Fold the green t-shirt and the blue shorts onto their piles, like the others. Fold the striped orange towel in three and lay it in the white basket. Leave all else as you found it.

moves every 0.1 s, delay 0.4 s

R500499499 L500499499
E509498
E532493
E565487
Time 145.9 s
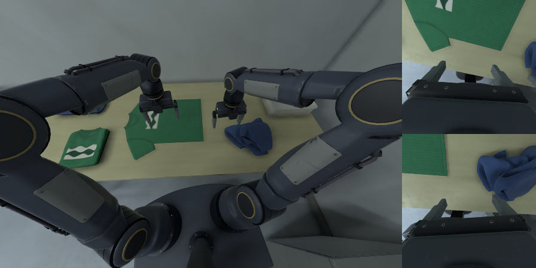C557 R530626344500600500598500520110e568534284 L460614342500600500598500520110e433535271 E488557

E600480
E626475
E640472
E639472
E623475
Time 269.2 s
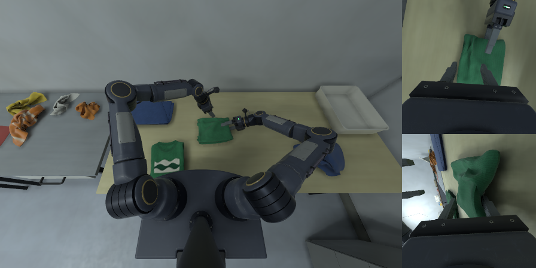C563 R537693362412547500547588504062e618621303 L516668375543590506514500401056e427589332 E500562

L479491497500498503500e488494493
L488495498
hold
hold
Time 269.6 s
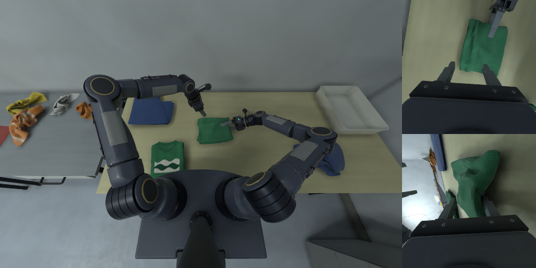C563 R537693362412547500547588504062e618621304 L502661374536593509519502402066e420581327 E500562

hold
hold
R499499499500500500482
hold
hold
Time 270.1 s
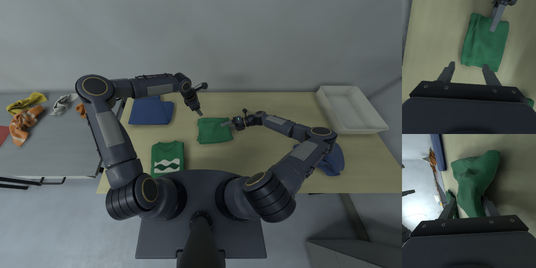C563 R537693362412547500547588504062e618621303 L500660373534594509520502402066e418580326 E500562

hold
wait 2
R500499499500500500483
hold
R500499499500500500481
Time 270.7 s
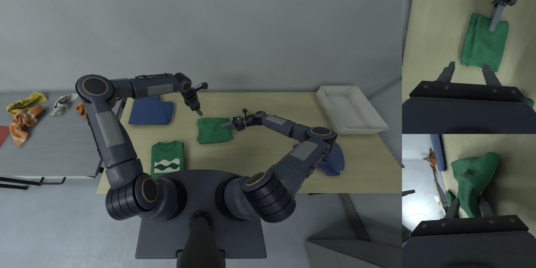C563 R537693362412547500547588504044e618621303 L500660373534594509520502402066e418580326 E500562

R499500499
R499502500500500500493
R500503500500500500494
R500504499
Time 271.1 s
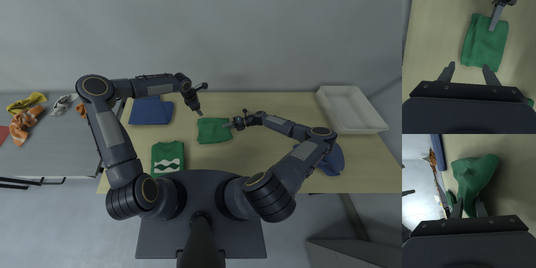C563 R537693362412547500547588504013e618621303 L500660373534594509520502402066e418580326 E500562

R500503499
R500502499
R500501499500500500490
hold
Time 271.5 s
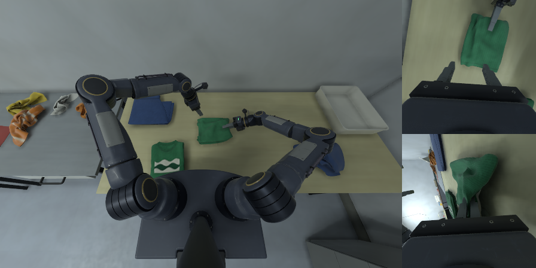C563 R538695362412547500547588503005e617622304 L500660373534594509520502402066e418580326 E500562

hold
hold
R496492499501500497500 L493496499500501500500
R494483499501500493500 L485493499500502499500
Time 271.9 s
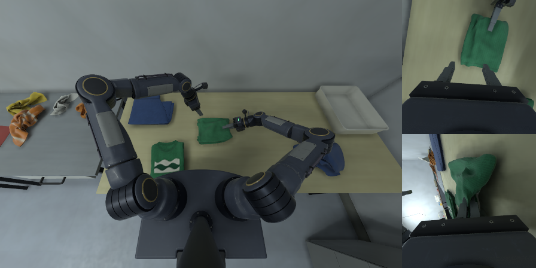C563 R538696362412547500547588503005e617623304 L500660373534594509520502402066e418580326 E500562

R490473498500500489500 L474490499500503498500
R487467498500500486500 L466489499500504497500
R485465498500500485500 L463488499500504497500
R485465498500499485500 L460489498500504497500
R486468498500499485500 L461490498500504497500
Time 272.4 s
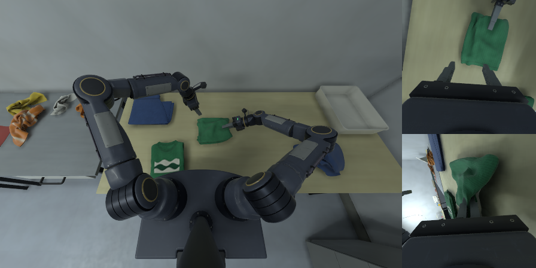C563 R536691362415553500553585504005e617613305 L496658373535593508518502402066e413579323 E500562

R486469498501499485500 L461491498500504497500e474508483
R485470498502498484500 L461493498500504498500
R485472498502496484500 L460495498500503498500
R484473498502496484500 L461494498500503498500
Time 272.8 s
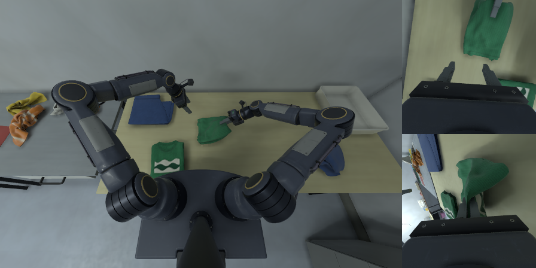C563 R531677361428569500569572504005e609588310 L480654373540592506512501401066e402579315 E500562

R485475498502496485500 L460495498500503498500
R485475498502496485500e466471500 L460495497499503498500
R486476498502496485500 L460496497499503498500
R487476499503495484500 L460496497500503498500e486510488
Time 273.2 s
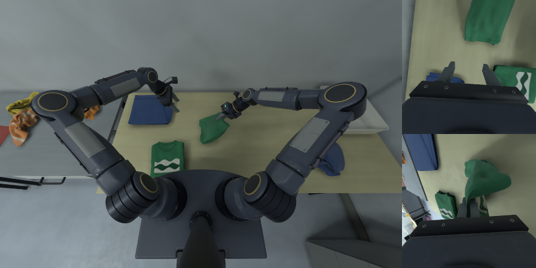C563 R525665361445584499583554508005e595568312 L464651373543590504507501400066e392581308 E500562

R489479500503494485500 L462497497500503498500
R491482501502490489500 L467498497
R493484501502487492500 L471498498500501499500
R495486501502485494500 L473498498
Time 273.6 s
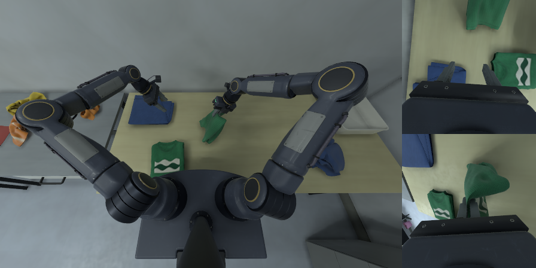C563 R518655360465594500593535515005e580556311 L447649372546589501503500400066e385584301 E500562

R495486502502484495500 L475498498
R495486503502484495500 L474498498
R495486504502484494500 L474498498500500499500
R495487505502484494500 L474498498
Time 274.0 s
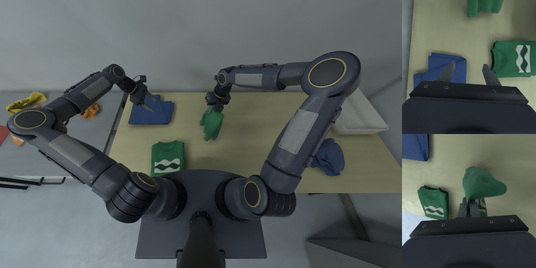C563 R515648361480598499593520530005e573553311 L433649372548588500500500400066e382585297 E500562

R495489505502484494500 L475498497e495507496
R496490505503485494500 L476498497500500500500
R495490505503485494500 L477499498500500499500
R495491505502484495500 L479499498
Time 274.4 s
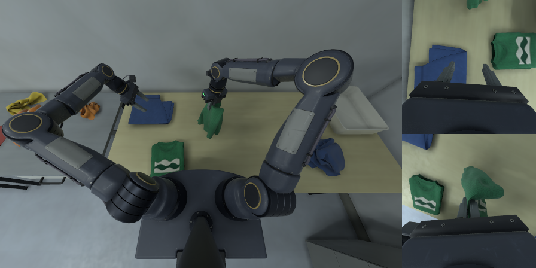C563 R512642363488599497585512551005e569553313 L422648371549587500500500400066e380586294 E500562

R495493505502484495500 L480499498
R495494505503484496500 L482499499
R494495505503484498500 L483499499
R494496505503484499500 L483499499
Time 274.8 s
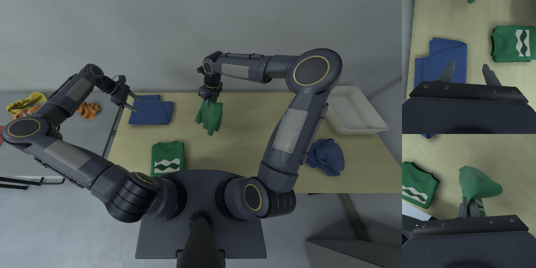C563 R510638366497600499573503569005e565554315 L412648371550587500500500400066e379589292 E500562

R493496505503484499500 L484499498
R493496505503483499500 L485499498
R493496505503483499500 L485499498
R493496505503483499500e497507505 L486499499
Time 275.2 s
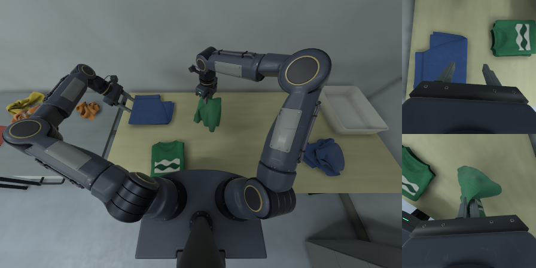C563 R507637368501600502555498584005e562555316 L403648371550587500500500400066e378590292 E500562

R493497505503484499500e497507505 L487499499500500500500
R493497506503484499500e497506505 L488499499
R492497506503484499500 L488498499
R492498505503484499500 L489499499
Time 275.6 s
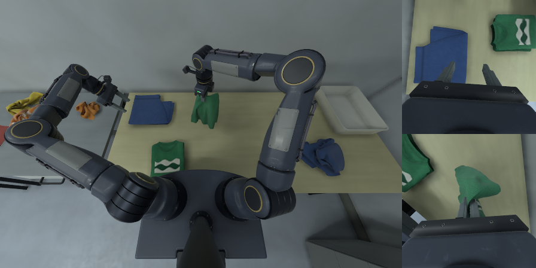C563 R504635371502600506533493594005e560557317 L396648370550587500500500400066e378591293 E500562

R493498505503484499500 L490499499
R494498504503487499500 L492499499
R496499503502491500500 L495499499
R498499501501495500500 L498499499
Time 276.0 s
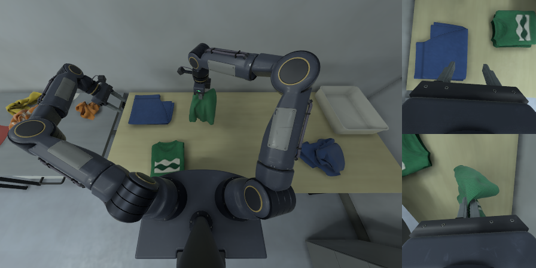C563 R500634374501599510510489599005e559558319 L391648370550587500500500400066e379592294 E500562

hold
hold
hold
hold
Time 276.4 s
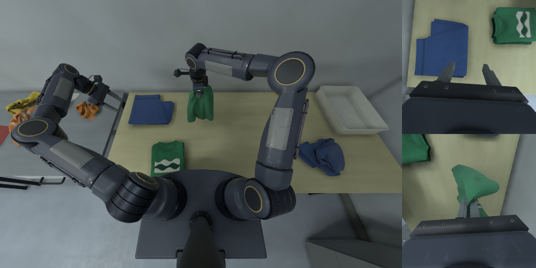C563 R498634376500599514493486599005e558559320 L387648370550587500500500400066e379593294 E500562

hold
R503500499 L503499499
hold
hold
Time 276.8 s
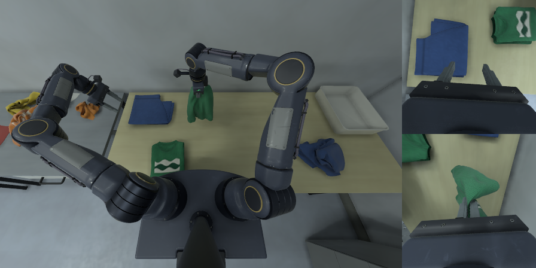C563 R497634376500599514492486599005e558559320 L387648370550587500500500400066e379593294 E500562

L501498499
R501499498
hold
hold
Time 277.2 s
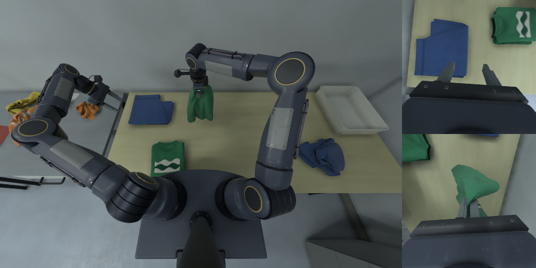C563 R498634376500599514493486599005e558559320 L388648370550587500500500400066e379592294 E500562

hold
hold
hold
hold
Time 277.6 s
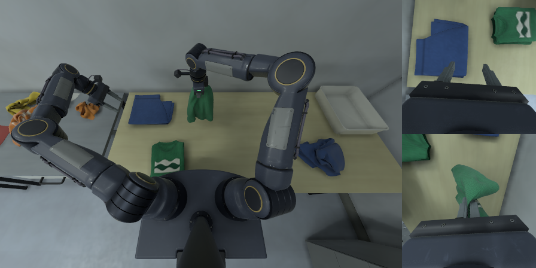C563 R498634376500599514493486599005e558559320 L388648370550587500500500400066e379592294 E500562

hold
hold
hold
hold
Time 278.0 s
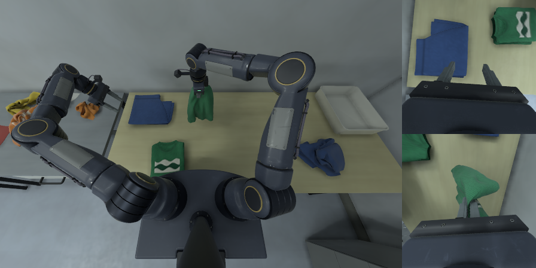C563 R498634376500599514493486599005e558559320 L388648370550587500500500400066e379592294 E500562

hold
hold
hold
B497501500
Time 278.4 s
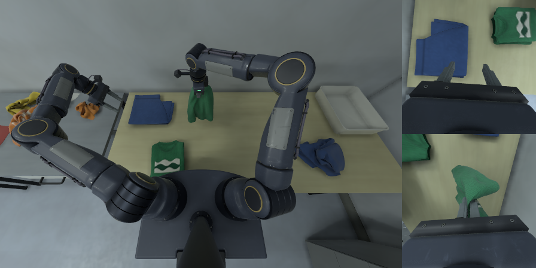C563 R498634376500599514493486599005e558559320 L388648370550587500500500400066e379592294 E500562

B490502500
R501498498 B478504500
B466507500
B455509500
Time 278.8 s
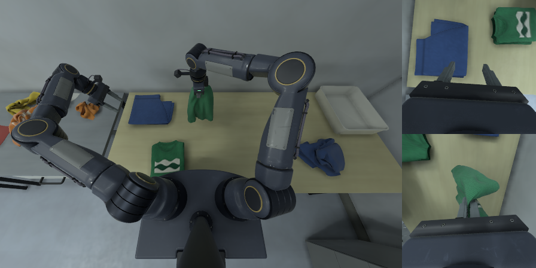C563 R498634375500599514493486599005e558559319 L388648370550587500500500400066e379592294 E500562

B447511500
B441512500
B435513500
B435513500
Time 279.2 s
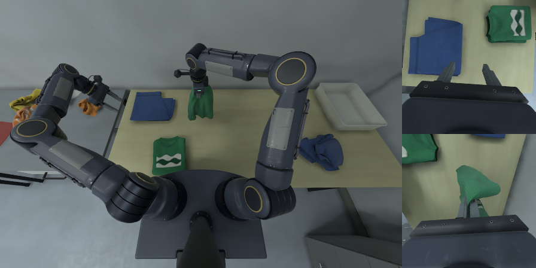C563 R498634375500599514493486599005e558559319 L388648370550587500500500400066e379592293 E500562

B432514500
B436513500
B440512501
B448510501
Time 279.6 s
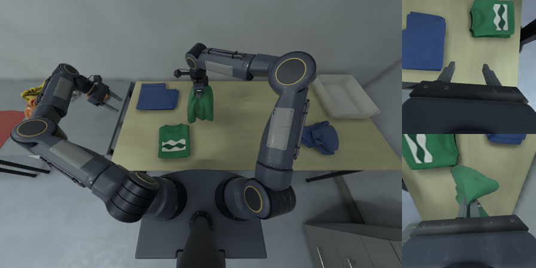C563 R498634375500599514493486599005e558559319 L388648370550587500500500400066e379592294 E500562

B455509500
B465507500
B478505500
R501500501500499500500 B489502500
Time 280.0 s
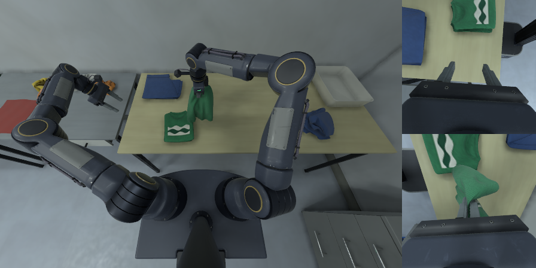C563 R498634376500599514493486599005e558559320 L388648371550587500500500400066e379593295 E500562

hold
hold
hold
hold
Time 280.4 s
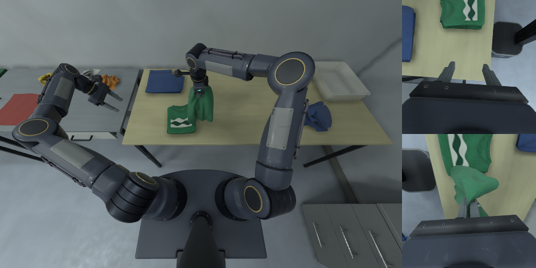C563 R498634376500599514492486599005e559559321 L388648371550587500500500400066e379593296 E500562

hold
hold
hold
R495499503501500500500
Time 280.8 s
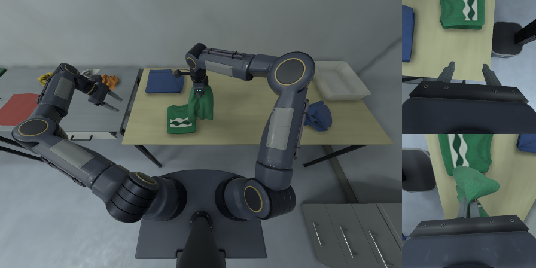C563 R498634376500599514492486599005e558559320 L388648370550587500500500400066e379592294 E500562

R488499508502500500500
R479500513504500501500
R474501517505500501500
R472502519505499501500
